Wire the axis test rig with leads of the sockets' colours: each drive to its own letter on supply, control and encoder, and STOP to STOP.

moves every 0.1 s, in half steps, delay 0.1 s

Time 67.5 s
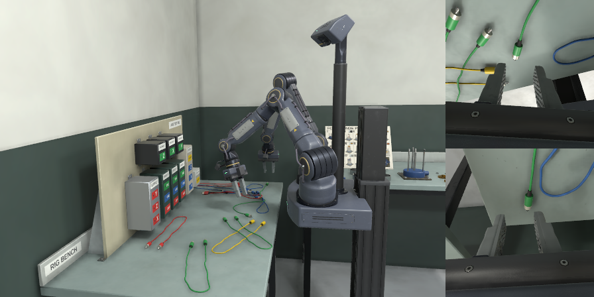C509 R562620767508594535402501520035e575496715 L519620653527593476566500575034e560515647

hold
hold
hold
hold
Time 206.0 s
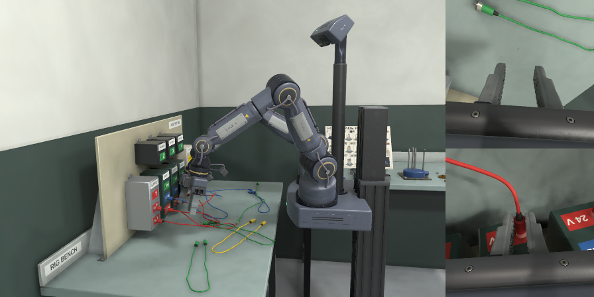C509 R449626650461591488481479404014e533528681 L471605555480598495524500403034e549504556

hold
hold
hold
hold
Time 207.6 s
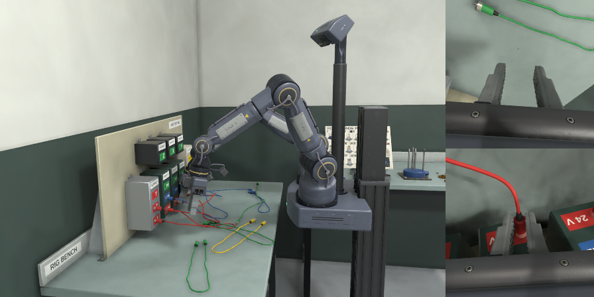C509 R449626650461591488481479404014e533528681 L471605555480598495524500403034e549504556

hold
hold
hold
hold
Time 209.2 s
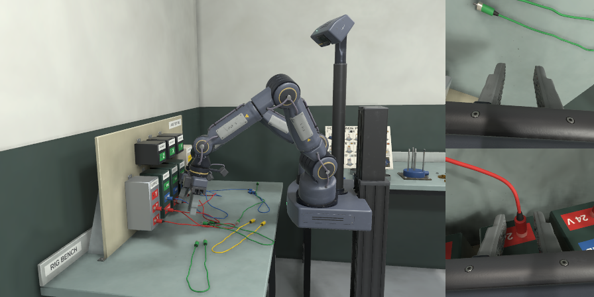C509 R449625650461591488481479404034e533528681 L471605555480598495524500403034e549504556

R540456502500492500500
R565434513502480499500e540436548
R584426528502466499500e553430576
R587438559504448499500e555444609
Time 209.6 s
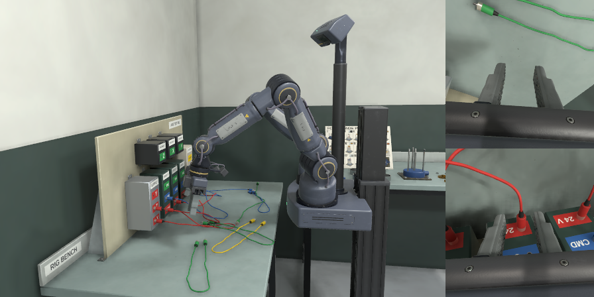C509 R459615652463592484492480402034e539519686 L471605554480598495524500403034e549503556

R585464585506432500500
R580482603506422500500
R577490606504418501500
R575492606505418503500
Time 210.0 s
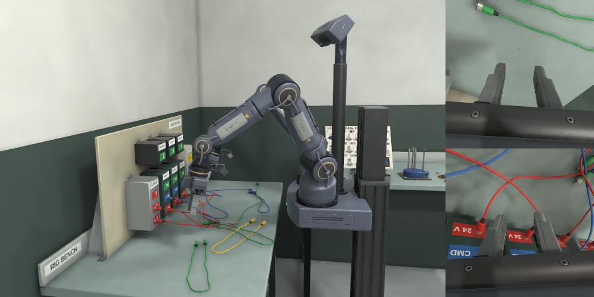C509 R477608670474592472540484410034e551511712 L471605555480598495524500403034e549504556

R576496608503418503500
R576502610503418503500
R574508609504420505500
R576516610502418506500
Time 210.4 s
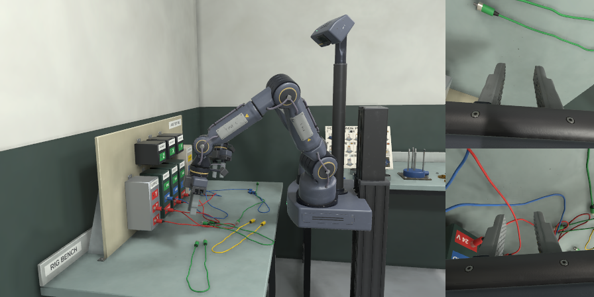C509 R495608696493593464589490455034e565516738 L471605555480598495524500403034e549504555

R576522608501420504500
R576528610502420506500
R574534609500420506500
R574540611499420504500
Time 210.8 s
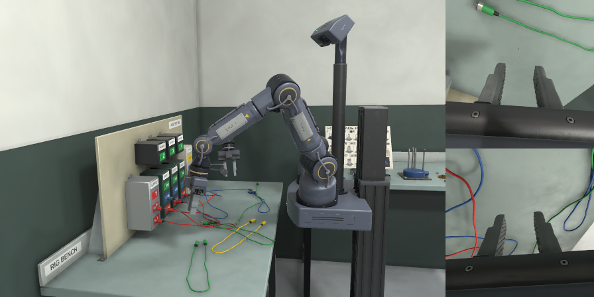C509 R509613717508593465600493506034e571520747 L471605555480598495524500403034e549504555

R571542606497422505500
R571542606497422505500
R567540601497426505500
R556534585497438505500e523528528
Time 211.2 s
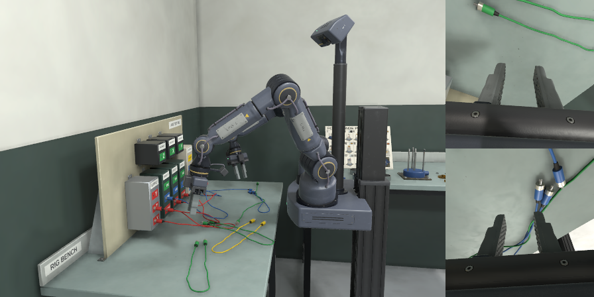C509 R524622739523593472581498559034e577527755 L471605555480598495524500403034e549504555

R543526564497452503500
R526516538499472503500
R511506515
R503500501502498499500
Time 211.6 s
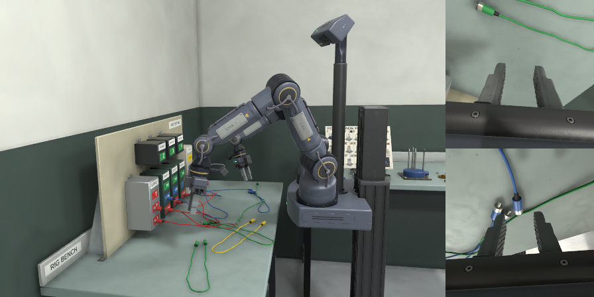C509 R532628752528593478560501580034e582531760 L471605555480598495524500403034e548503555

hold
hold
R502498499
hold
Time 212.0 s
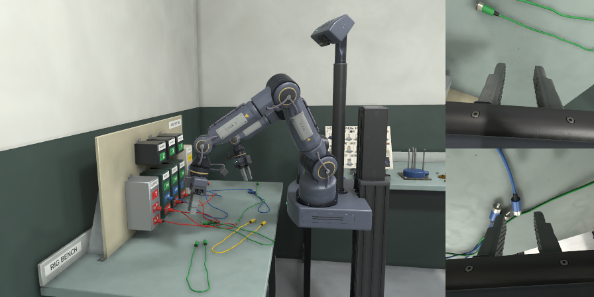C509 R532628752529593479560500580034e581531760 L471605555480598495524500403034e548503555

hold
hold
hold
hold
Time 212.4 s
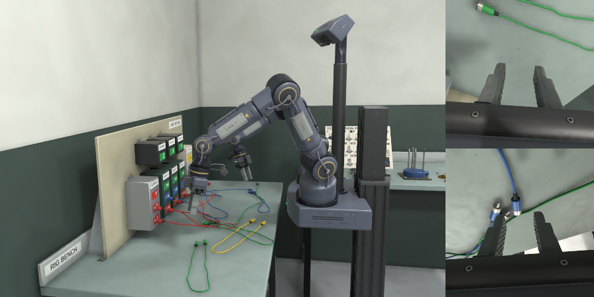C509 R532627752529593479560500580034e581531760 L471605555480598495524500403034e548503555

hold
hold
hold
hold
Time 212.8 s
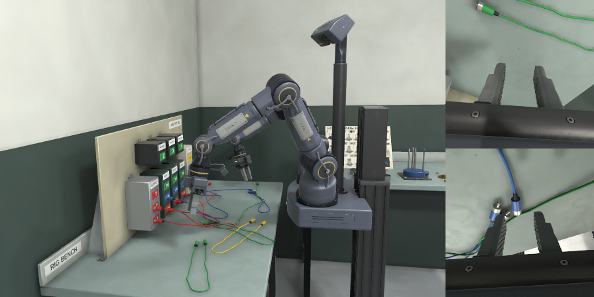C509 R532627752529593479560500580034e581531760 L471605555480598495524500403034e548503555

hold
hold
hold
hold
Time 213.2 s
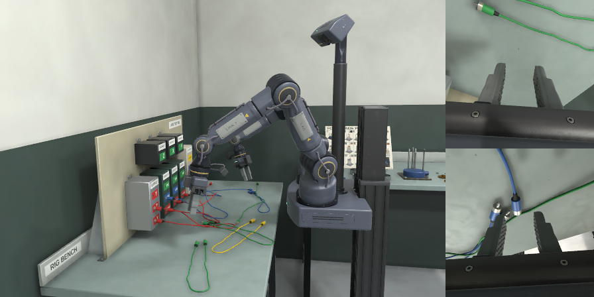C509 R532627752529593479560500580034e581531760 L471605555480598495524500403034e548503555

hold
hold
hold
hold
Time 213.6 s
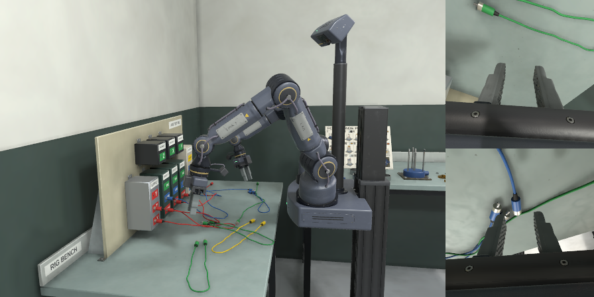C509 R532627751529593479560500580034e581531760 L471605555480598495524500403034e548503555

hold
hold
hold
hold
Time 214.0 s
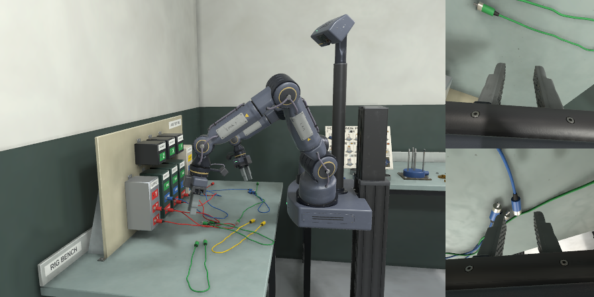C509 R532627752529593479560500580034e581531760 L471605555480598495524500403034e548503555

hold
hold
hold
hold
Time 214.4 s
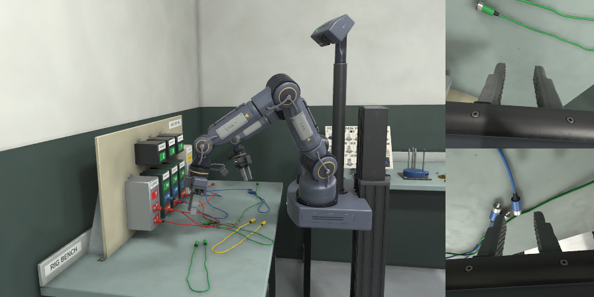C509 R532627751529593479560500580034e581531760 L471605555480598495524500403034e548503555

hold
R506520494500500500494
R511542488500502500500
R513548488
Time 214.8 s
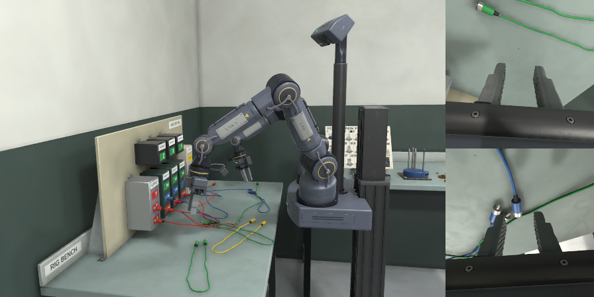C509 R533632750529593479560500580028e581533760 L471605555480598495524500403034e548503555

R513542490
R513538490
R510530493
R507518496
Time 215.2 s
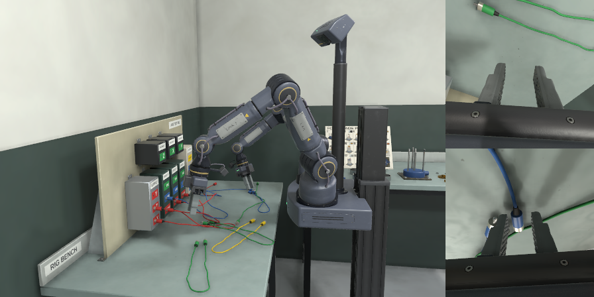C509 R535641748529593479560500580028e580537762 L471605555480598495524500403034e548503555

hold
hold
R502498499501500502472
hold
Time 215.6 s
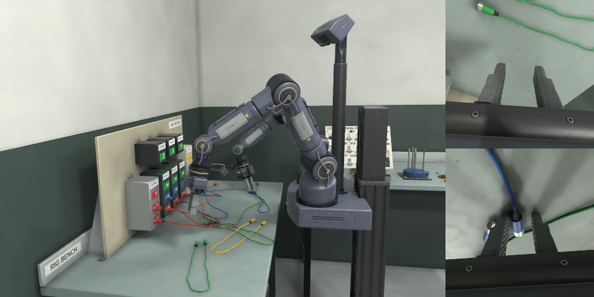C509 R535642748529593479560500580028e580537762 L471605555480598495524500403034e548503555

hold
hold
hold
hold
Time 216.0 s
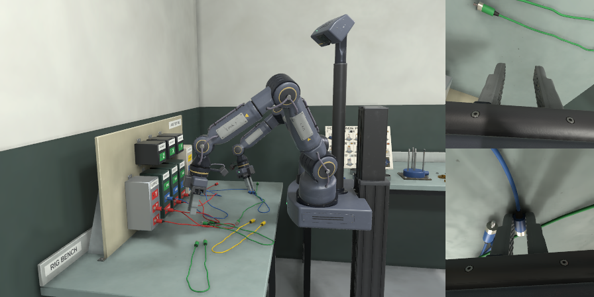C509 R535641748528594479560500580014e580537762 L471605555480598495524500403034e548503555

hold
hold
hold
hold
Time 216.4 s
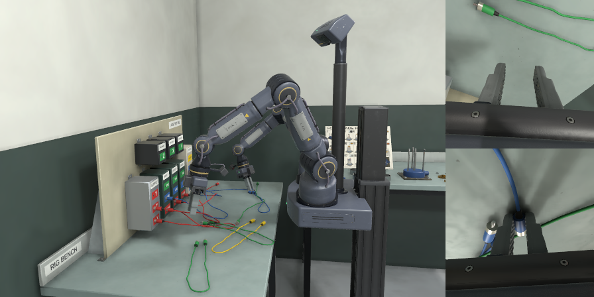C509 R535641748528594479560500580014e580537762 L471605555480598495524500403034e548503555

hold
hold
hold
hold
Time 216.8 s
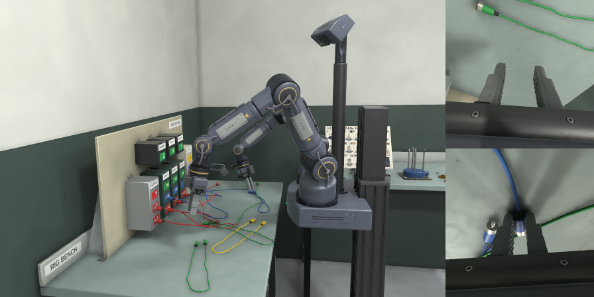C509 R535641748528594479560500580014e580537762 L471605555480598495524500403034e548503555

hold
hold
R496468489499516498500
R488436476501532497500
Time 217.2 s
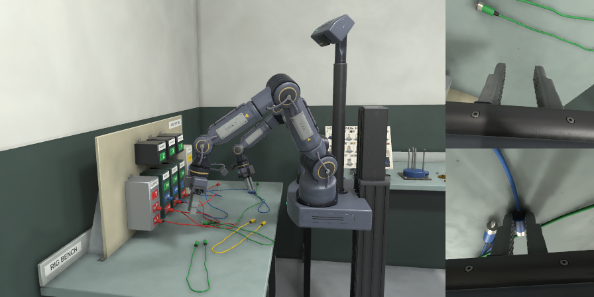C509 R535639747528593477564500577014e580536761 L471605555480598495524500403034e548503555

R471428448503548497500
R457432421503560497500
R446438406501566496500
R444444402501566496500
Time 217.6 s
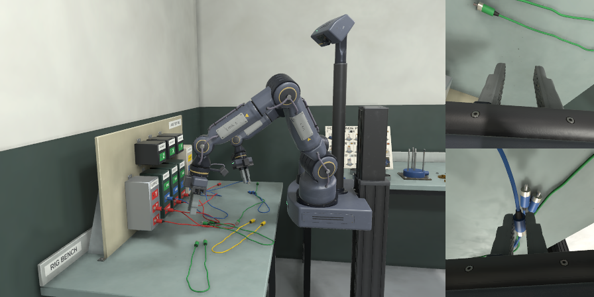C509 R526624733519593469590496544013e580525755 L471605555480598495524500403034e548503555

R444450402501568496500e482468468
R443450398501568496500e481470466
R444456400501568496500
R441460399499568496500
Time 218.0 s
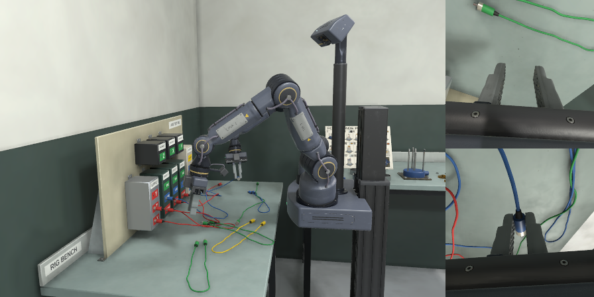C509 R515615714507593465600493502014e577520750 L471605555480598495524500403034e548504555

R441466397498570494500
R438472396498570494500
R438478396496570495500
R439484398497570497500
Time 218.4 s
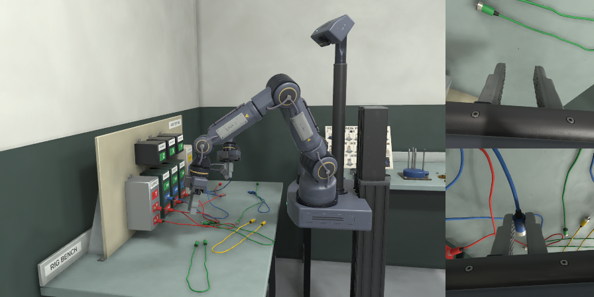C509 R501609691492593464587489453014e569513739 L471605555480598495524500403034e549504555

R437488398497570497500
R435492399495572497500
R430498398495574497500
R430504402495574497500
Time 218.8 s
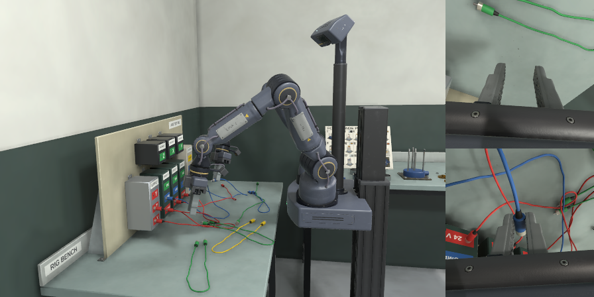C509 R485607666475592471545484412014e556508716 L471605555480598495524500403034e549504556

R428508409496572499500
R424512417494570502500
R423516442496558501500
R423518468496546501500
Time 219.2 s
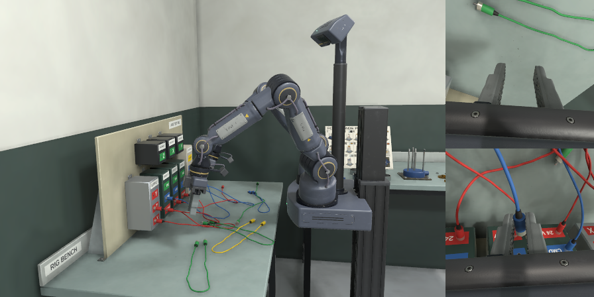C509 R469610649464592483499481402014e547510690 L471605554480598495524500403034e549504556

R429520493496534501500
R441518506498522501500
R467510508500510500500
hold
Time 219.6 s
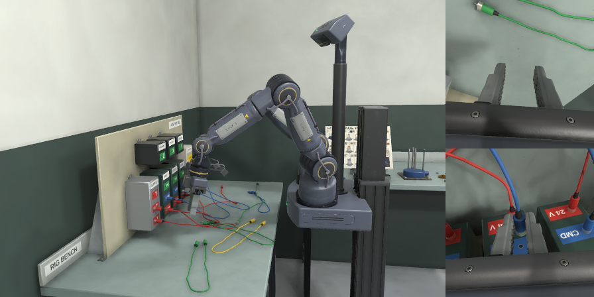C509 R456614648462592488481480404014e540518682 L471605555480598495524500403034e549504556

R501498502
hold
hold
hold
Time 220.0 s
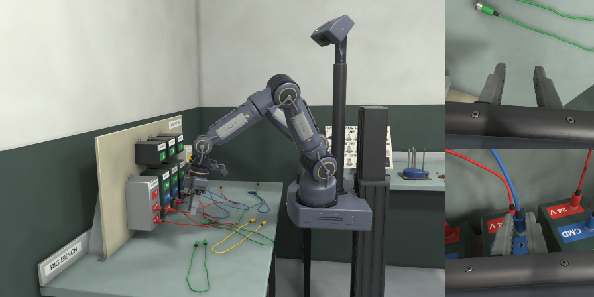C509 R456613648462592488481480404014e540518682 L471605555480598495524500403034e549504555

hold
hold
hold
R487496506
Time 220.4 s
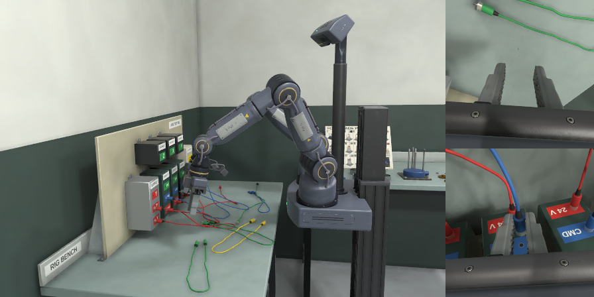C509 R456613648462592488481480404014e540518682 L471605555480598495524500403034e549504555

R474494510498500501500
R472496511
R479498507
R483498505
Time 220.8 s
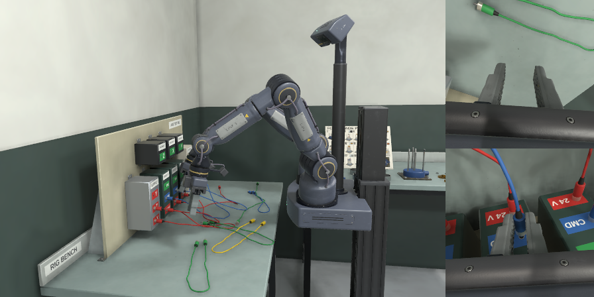C509 R450613650462592488481479404014e537522683 L471605555480598495524500403034e549504555

R480496504
R478498505
R476498505
R481498506
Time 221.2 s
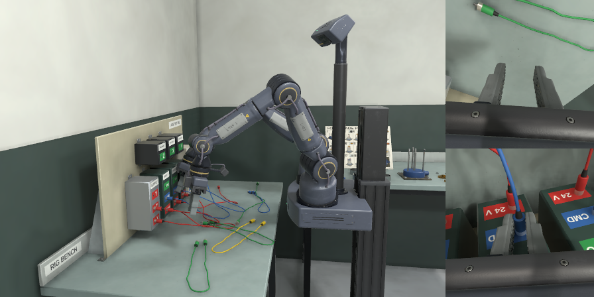C509 R448613650463592488481479404014e535525683 L471605555479598495524500403034e549504555

R483498505
R492498502
R501498502
R503498501
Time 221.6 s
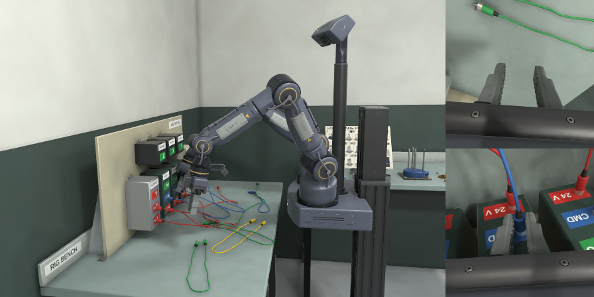C509 R448613650462592488481479404014e536524683 L471605555480598495524500403034e548504555

hold
hold
hold
hold
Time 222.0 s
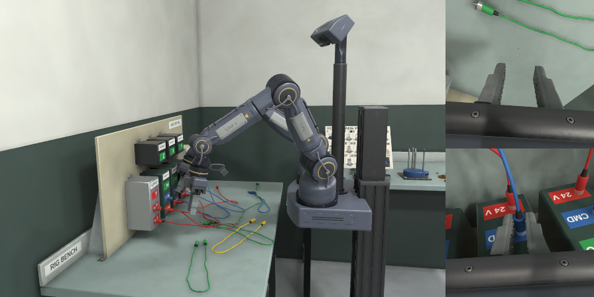C509 R448613650462592488481479404014e536524683 L471605555480598495524500403034e548504555

hold
hold
hold
hold
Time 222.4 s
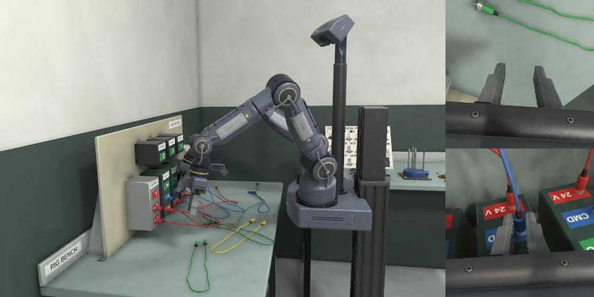C509 R448613650462592488481479404014e536524683 L471605555480598495524500403034e549504555

hold
hold
hold
hold
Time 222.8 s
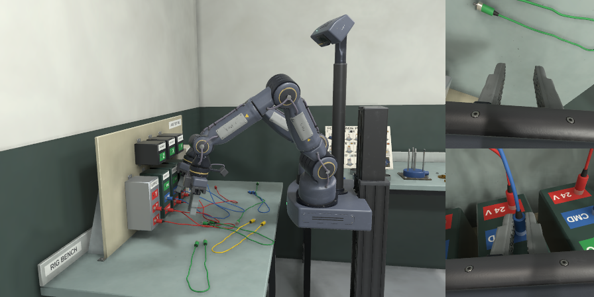C509 R448613650462592488481479404014e536524683 L471605555480598495524500403034e549504555

hold
hold
hold
hold
